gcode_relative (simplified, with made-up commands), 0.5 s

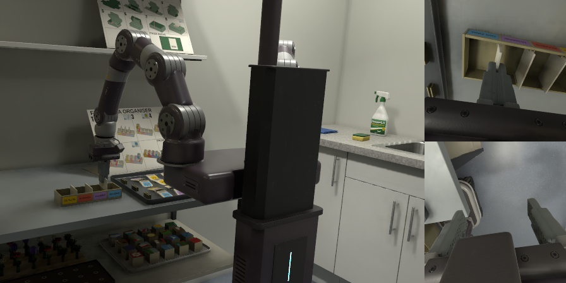R 329 -424 86, 0 0 -100, 0 -100 0, 94. L 444 262 70, 8 0 -100, 0 100 0, 2. Base. Camera -887 774 475, 79 -58 -18, -58 -81 5

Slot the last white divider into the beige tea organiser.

T2 G91 G1 X1.9 Y0.6 Z-11.5 A-0.1 B3.2 C0.0 S0.0
